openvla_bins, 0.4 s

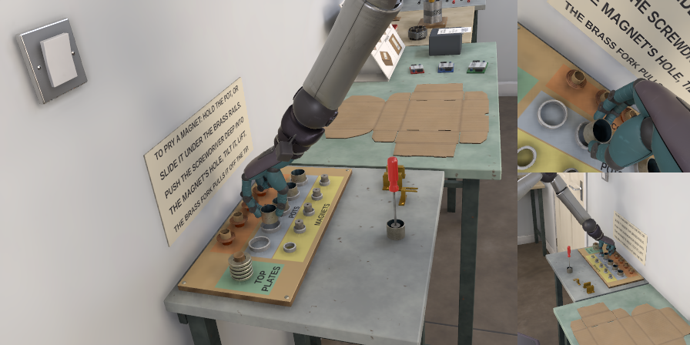R 17 72 1003, 15 88 45, -92 -4 38, 26, tips 15 24 124, 24 64 126, 6 67 125, -10 42 56, -22 42 51. Base. Camera 554, -15 -88 -44

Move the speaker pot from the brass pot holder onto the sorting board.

127 130 128 121 136 113 30 128 128 128 128 128 128 128 128 128 128 128 128 128 128 128 128 128 128
